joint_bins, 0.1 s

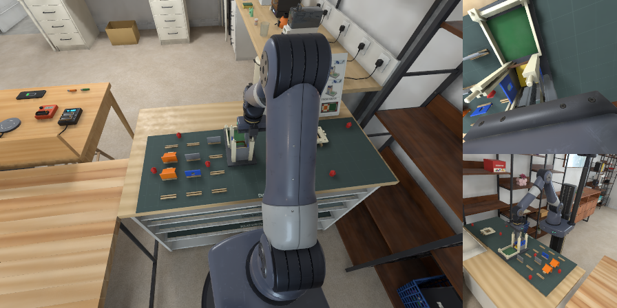R joints 8 44 85 0 50 -1, 529 -66 107, 0 0 -100, -12 -99 0, 18. Torso joints 530. Base. Camera 13 136 747, 58 -14 -80, -23 -97 0

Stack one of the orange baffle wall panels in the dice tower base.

128 128 128 128 128 128 41 128 128 128 128
